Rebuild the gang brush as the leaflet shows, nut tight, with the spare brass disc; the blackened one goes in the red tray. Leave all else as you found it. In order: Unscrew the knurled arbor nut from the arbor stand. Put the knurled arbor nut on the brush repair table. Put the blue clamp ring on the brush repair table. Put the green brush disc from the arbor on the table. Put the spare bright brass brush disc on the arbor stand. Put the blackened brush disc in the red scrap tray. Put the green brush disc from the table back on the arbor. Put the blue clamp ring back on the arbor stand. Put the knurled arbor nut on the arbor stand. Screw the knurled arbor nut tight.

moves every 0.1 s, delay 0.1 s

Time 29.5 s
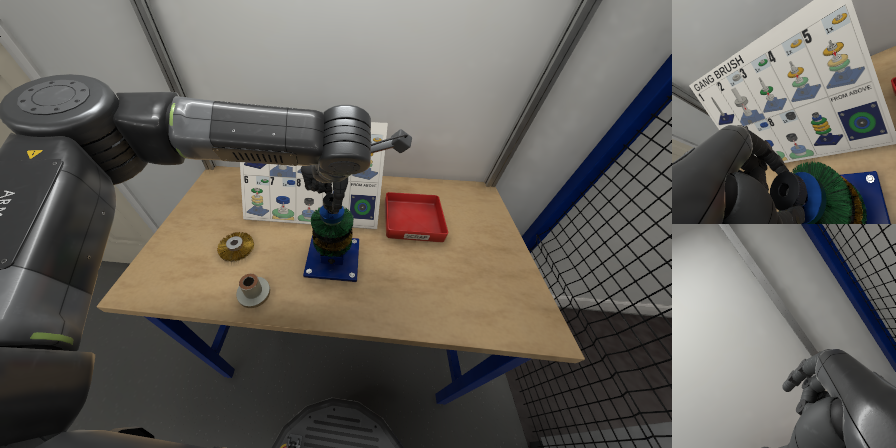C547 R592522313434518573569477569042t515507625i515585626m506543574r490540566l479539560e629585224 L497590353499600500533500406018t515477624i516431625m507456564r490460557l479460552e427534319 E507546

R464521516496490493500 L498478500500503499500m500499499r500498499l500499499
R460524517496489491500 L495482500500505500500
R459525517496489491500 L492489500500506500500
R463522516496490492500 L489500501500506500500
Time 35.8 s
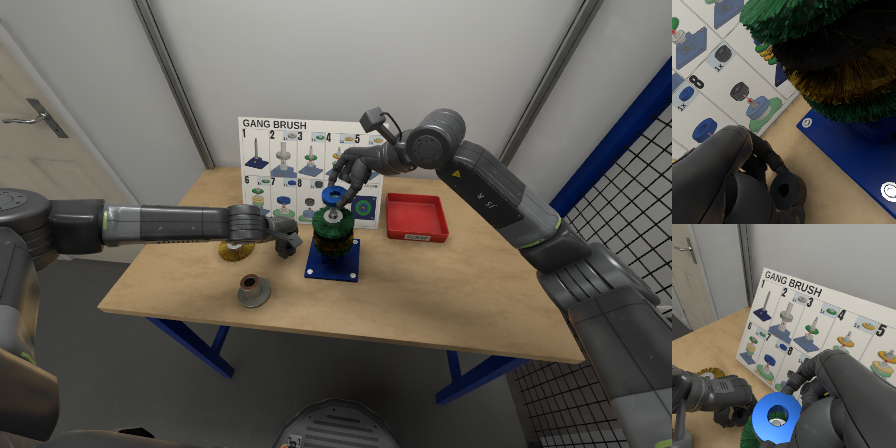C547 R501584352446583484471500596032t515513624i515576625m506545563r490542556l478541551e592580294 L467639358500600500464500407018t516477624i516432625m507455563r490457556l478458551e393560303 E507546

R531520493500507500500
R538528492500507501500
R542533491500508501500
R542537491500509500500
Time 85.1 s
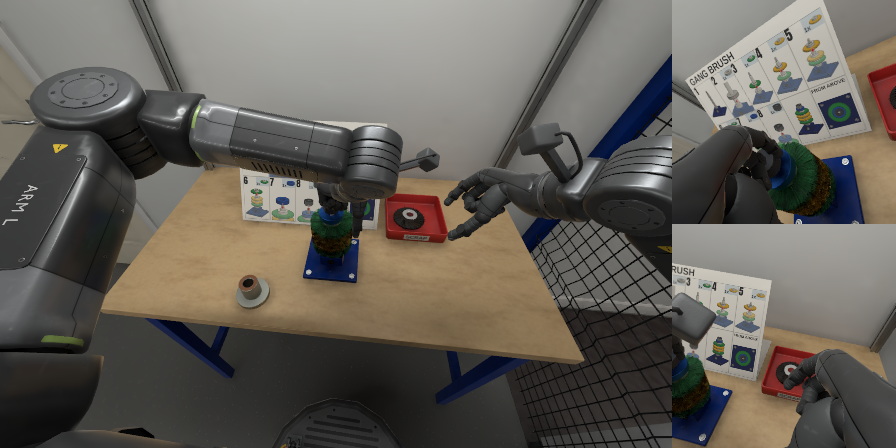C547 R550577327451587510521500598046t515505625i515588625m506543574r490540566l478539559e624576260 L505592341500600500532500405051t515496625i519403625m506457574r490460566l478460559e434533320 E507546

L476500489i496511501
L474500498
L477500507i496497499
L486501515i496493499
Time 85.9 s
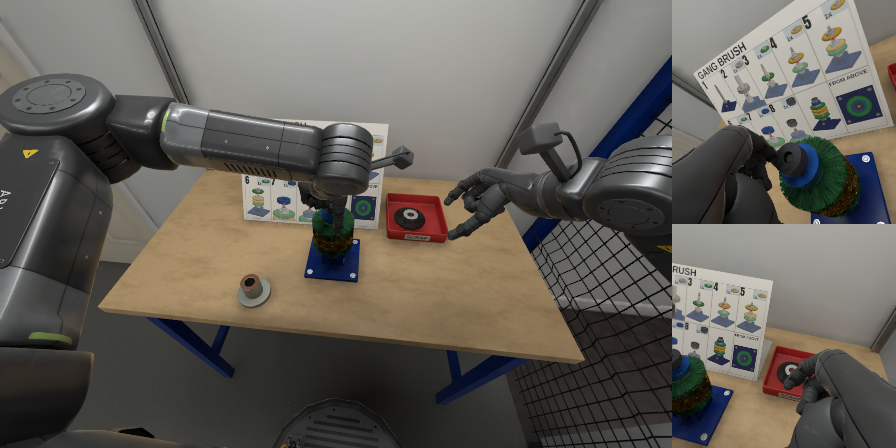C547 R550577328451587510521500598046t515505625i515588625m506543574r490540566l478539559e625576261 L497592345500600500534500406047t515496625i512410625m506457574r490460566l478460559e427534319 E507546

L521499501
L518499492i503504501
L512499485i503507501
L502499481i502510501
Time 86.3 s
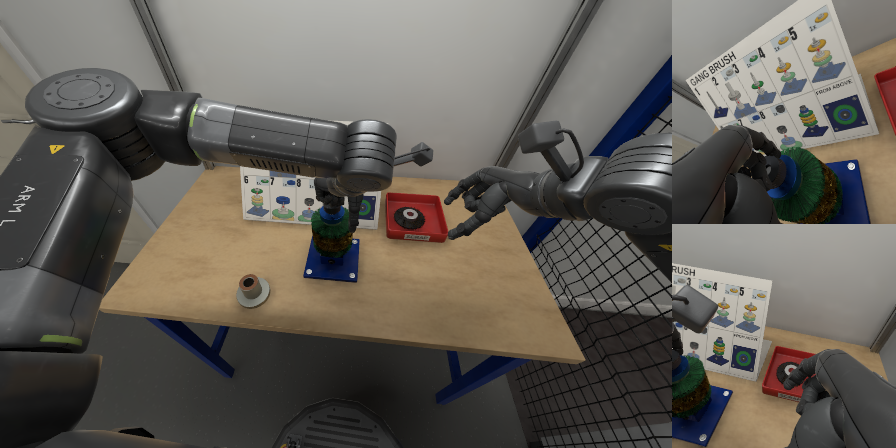C547 R550577328451587510521500598046t515505625i515588625m506543574r490540566l478539559e625576261 L504592345500600500533500406052t515496625i515401624m506457574r490460566l478460559e434533320 E507546

L493499480i500512501
L483499484i499511501
L476500490i496509501
L474500499
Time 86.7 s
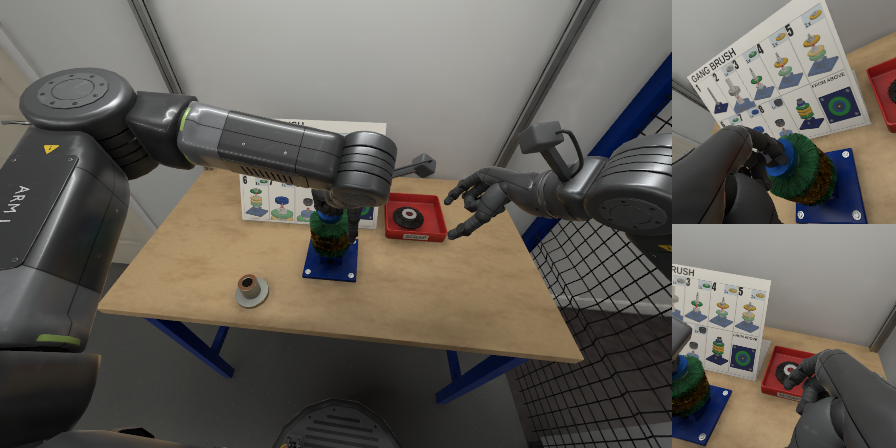C547 R550577328451586510521500598046t515505625i515588625m506543574r490540566l478539559e624576261 L502592338500600500532500405044t515496625i519417626m506457574r490460566l478460559e432533320 E507546

L478500508i497496500
L486501515i496492499e489498497
L495501518i496489499
L505500518i498488499
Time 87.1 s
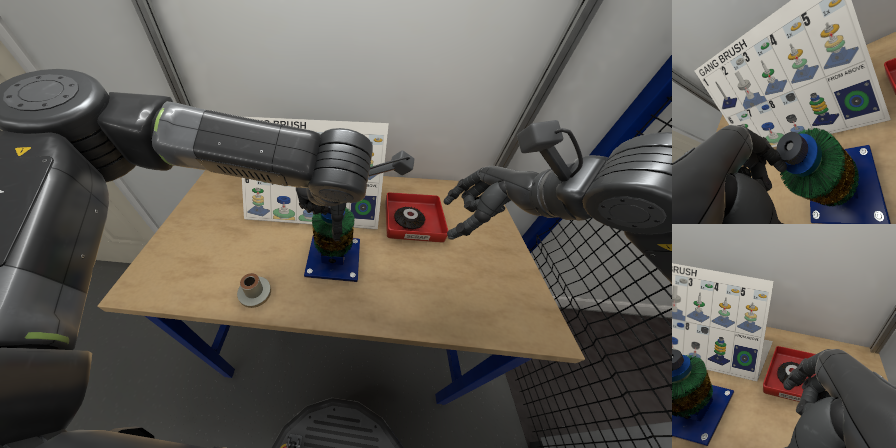C547 R550576328451587510521500598046t515505625i515588625m506543574r490540566l478539559e625576261 L496592342500600500533500406044t515496625i513417625m506457574r490460566l478460559e426533319 E507546

L513499515i500490499
L519499509i501494500
L521499501i503499500
L518498492i504503501
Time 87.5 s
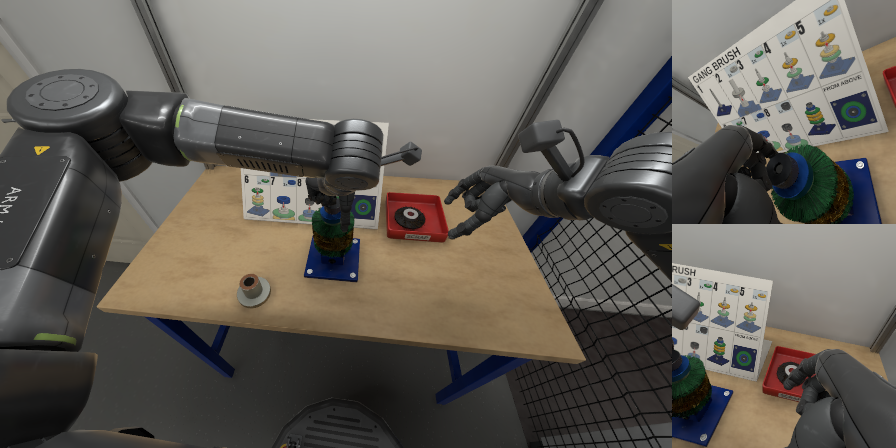C547 R550576328451587510521500598046t515505625i515588625m506543574r490540566l478539559e625576261 L501592346500600499534500406051t515496625i512402624m506457574r490460566l478460559e430533319 E507546

L512498486i503507502
L503499481i502510502
L493499480i500513502
L484499484i498514501
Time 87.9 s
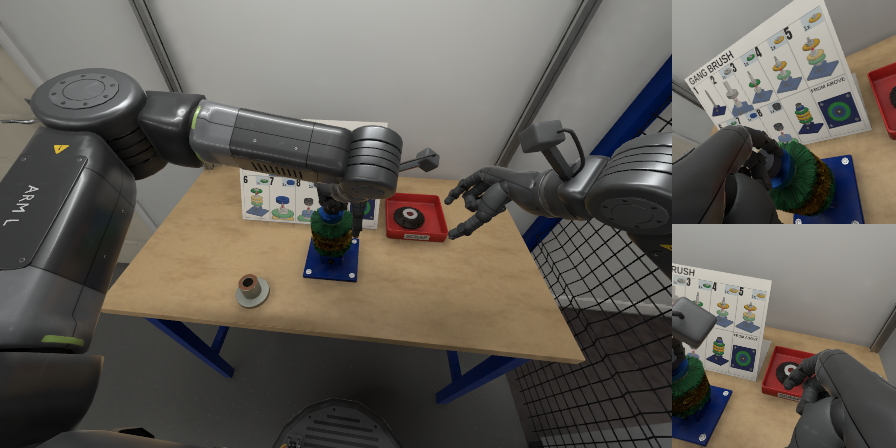C547 R550576327451586510521500598046t515505625i515588625m506543574r490540566l478539559e624576261 L505592340500600500532500405050t515496625i521404625m506457574r490460566l478460559e434533320 E507546

L476500490i495511500
L474500498i494503500e482497496
L477501507i497496500
L486501515i497493500
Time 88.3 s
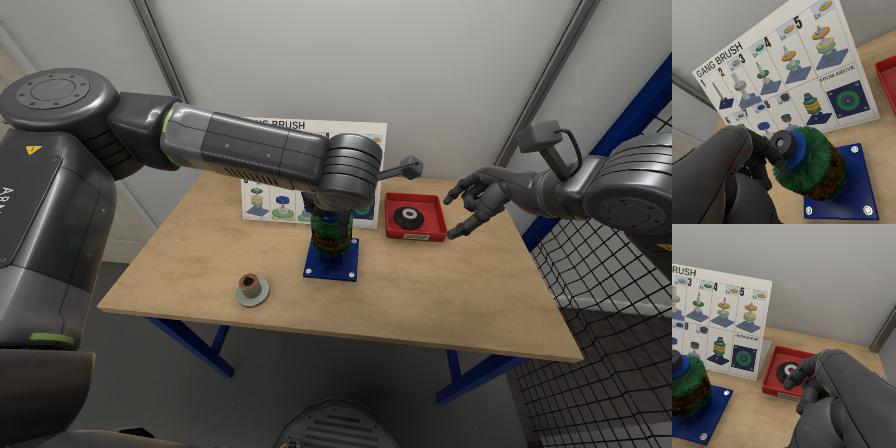C547 R550576328451587510521500598046t515505625i515588625m506543574r490540566l478539559e625576262 L498592339500600500532500405042t515496625i516420626m506457574r490460566l478460559e428533320 E507546

L495501518i498491499
L505500518i499489499
L511499515i500491499
L510499509i502494500
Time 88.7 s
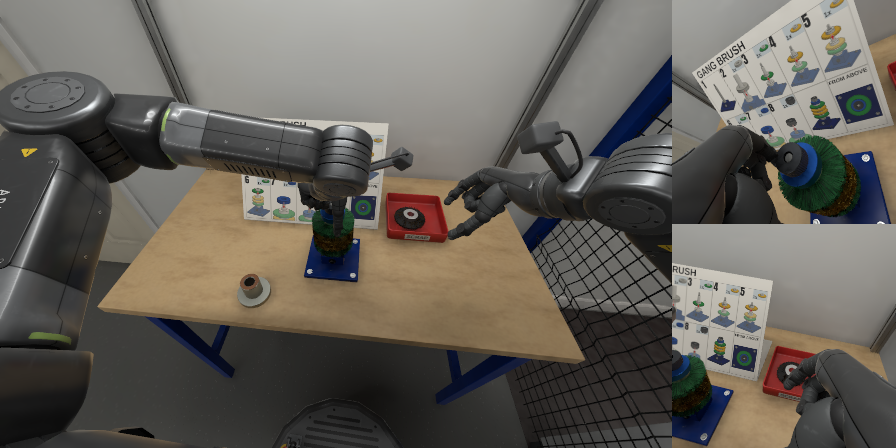C547 R550577328451587510521500598046t515505625i515588625m506543574r490540566l478539559e625576261 L498593345500600500534500406048t515496625i512408624m506457574r490460566l478460559e428534319 E507546

hold
Li503502501
Li503504501
L498498499t500498500i502502501
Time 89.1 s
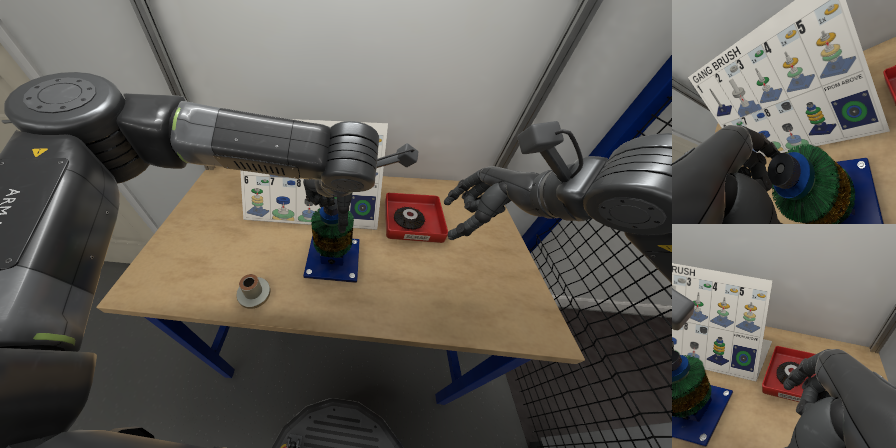C547 R550577328451587510521500598046t515505625i515588625m506543574r490540566l478539559e625576261 L499593346500600500533500406050t515496625i514404625m506457574r490460566l478460559e429534319 E507546

L491499501t500493500i501503501
L484499503t500489500
L481500506t500490500i500501500
L484499506t500501500i500502500
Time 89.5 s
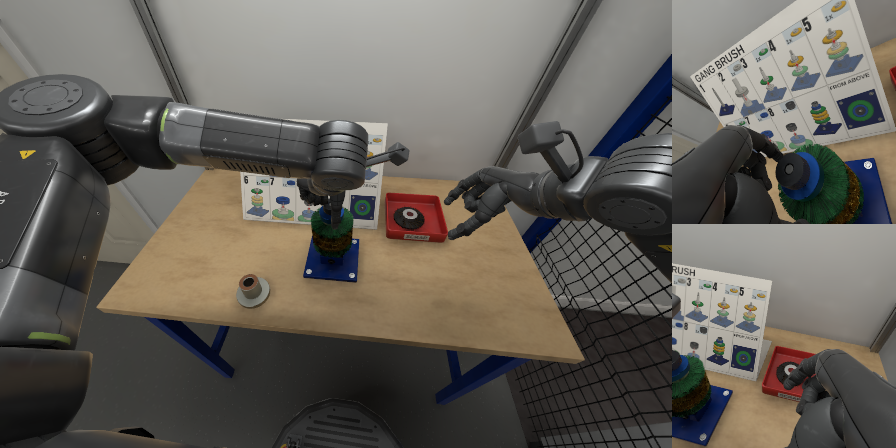C547 R550577328451587510521500598046t515505625i515588625m506543574r490540566l478539559e625576261 L495593348500600500533500406041t515487625i515407626m506457574r490460566l478460559e425534319 E507546

L494499500t500496499i500510500m501500498r500500499l501500499
L507499495t500498500i500504500m501500500r500501500l500501500
L524499502t500498500i500507500r500500501e525496505
L533499514t500498500i500509500m500500501r500500501l500500501e534498507
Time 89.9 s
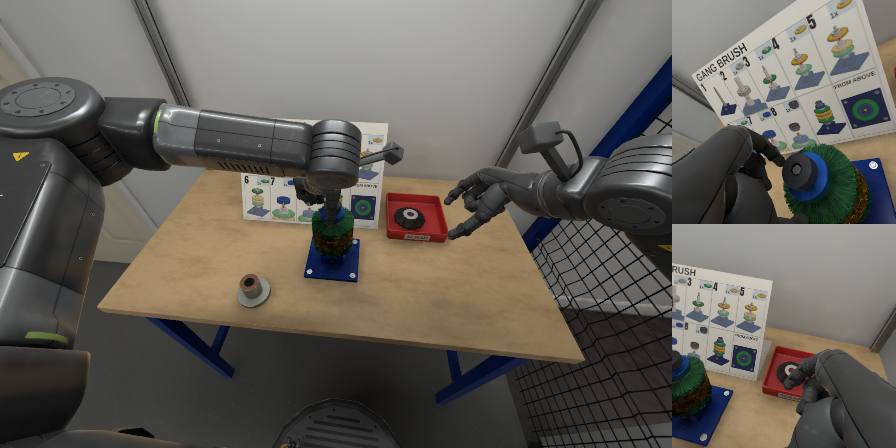C547 R550577328451587510521500598046t515505625i515588625m506543574r490540566l478539559e625576261 L495593348500600500533500406034t515484624i515413626m507457574r490460566l479461559e424535318 E507546

L518499523i500511500
L493499524t500498500i500504500
L470500508i500502500
L461498488t501491499i501510499m500500498r500500498l500500498
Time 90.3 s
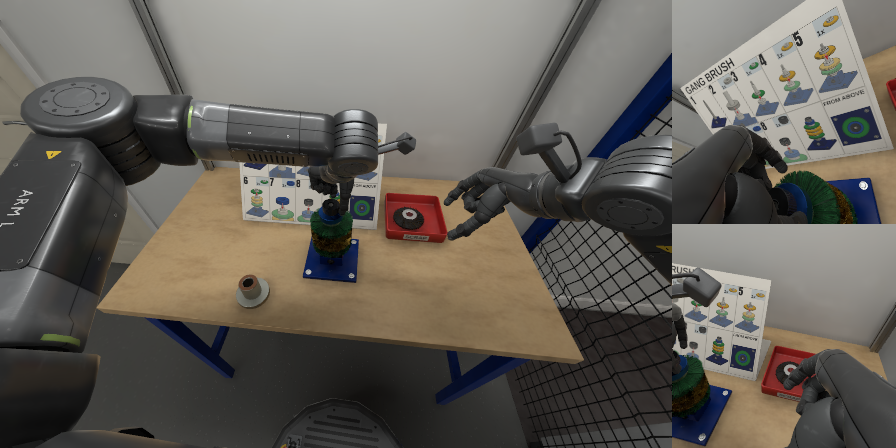C547 R550577328451587510521500598046t515505625i515588625m506543574r490540566l478539559e624576261 L499593357500600499533499406029t517484625i515422626m507457574r490460567l479461560e430535320 E507546

L476498475t497479496i502518496m500500497r500500497
L501498475t498474495i502519495m500500497r500500497l501500497e504496500
L528499491t498506501i498492501m500500502r500500501l500500501e527496506
L538499511t498514503i498486503m500500502l500500502e537500508
